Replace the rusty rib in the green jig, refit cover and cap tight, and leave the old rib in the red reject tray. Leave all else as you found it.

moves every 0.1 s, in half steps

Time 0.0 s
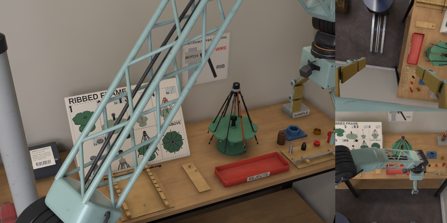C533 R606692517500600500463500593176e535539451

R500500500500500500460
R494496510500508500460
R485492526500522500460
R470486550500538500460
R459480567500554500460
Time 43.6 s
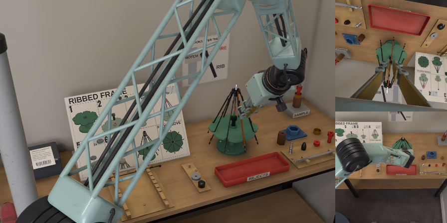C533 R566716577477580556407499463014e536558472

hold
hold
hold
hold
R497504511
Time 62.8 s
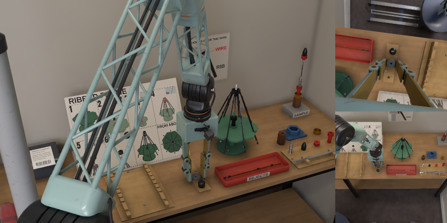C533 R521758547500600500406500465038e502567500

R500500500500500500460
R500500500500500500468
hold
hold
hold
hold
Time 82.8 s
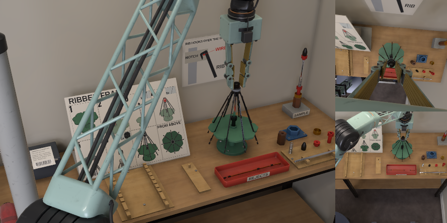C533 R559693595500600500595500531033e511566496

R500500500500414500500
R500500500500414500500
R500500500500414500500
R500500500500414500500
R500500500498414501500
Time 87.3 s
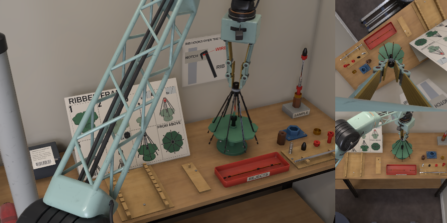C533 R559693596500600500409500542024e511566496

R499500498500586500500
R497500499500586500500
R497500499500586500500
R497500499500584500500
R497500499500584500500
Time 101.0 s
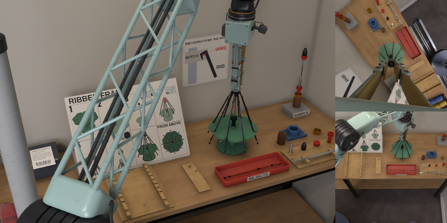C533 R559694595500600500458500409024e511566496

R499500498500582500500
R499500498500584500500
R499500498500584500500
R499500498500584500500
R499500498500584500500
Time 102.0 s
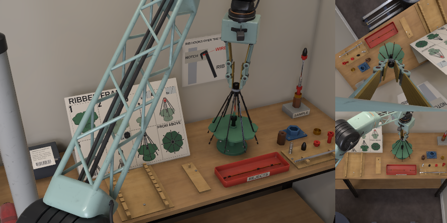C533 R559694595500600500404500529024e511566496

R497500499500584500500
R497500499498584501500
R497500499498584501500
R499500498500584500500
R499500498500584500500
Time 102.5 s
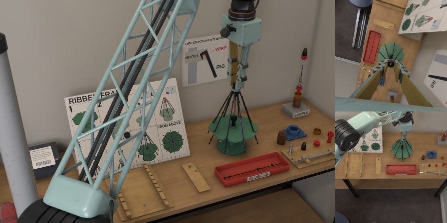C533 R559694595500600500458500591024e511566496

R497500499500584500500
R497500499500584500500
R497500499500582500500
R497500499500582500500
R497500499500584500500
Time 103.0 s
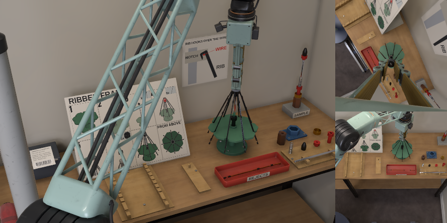C533 R559694595500600500531500595024e511566496

R497500499500584500500
R497500499500582500500
R497500499501576502500
R497500499501570502500
R497500499501568502500
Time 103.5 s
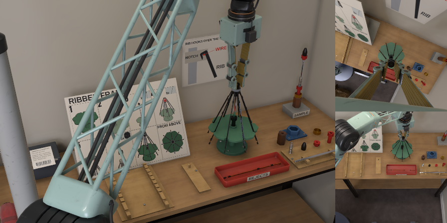C533 R559694595500600500585500553024e511566496

R497500499500568500500
R499500498498568501500
R499500498498570501500
R499500498500570500500
R498500501500562500500
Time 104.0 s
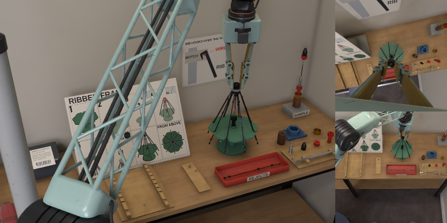C533 R559694595500600500600500496025e511566496

R498500501500536500500
R498500501500514500500
hold
hold
R500500500500500500520
hold
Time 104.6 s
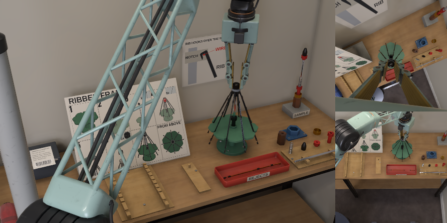C533 R559694595500600500598500480024e511566496

hold
hold
hold
hold
R500490500
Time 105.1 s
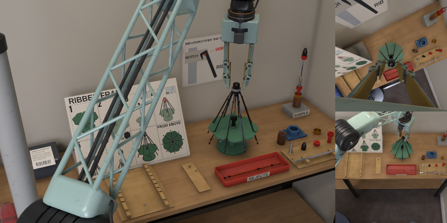C533 R559694595500600500598500480044e511566496

R500466500
R504440491500500500526
R518426470
R533432444
R549454422
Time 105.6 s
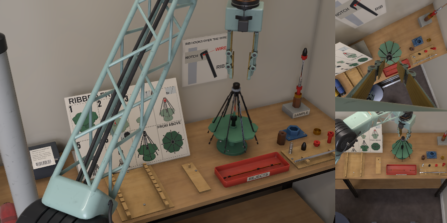C533 R561682592501600500598499480048e511558489

R553476413
R545488426
R532490449
R514496475
R505500493
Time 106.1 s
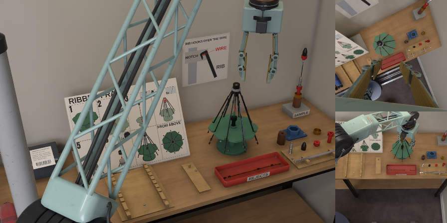C533 R571676574500600501598500480070e515548478

hold
hold
hold
hold
hold
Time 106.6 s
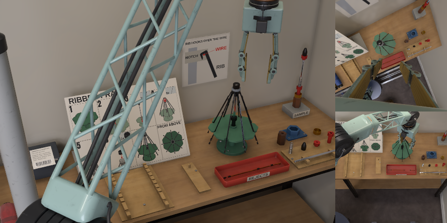C533 R571676574500600500598500480070e515549479

hold
hold
hold
hold
hold
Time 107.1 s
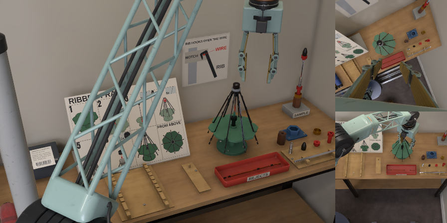C533 R571676574500600500598500480070e515549479

hold
hold
hold
hold
hold
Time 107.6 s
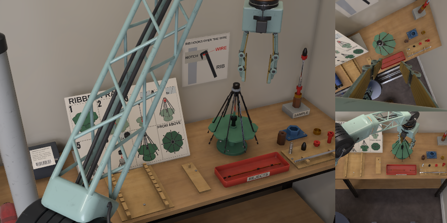C533 R571676574500600500598500480070e515549479

done
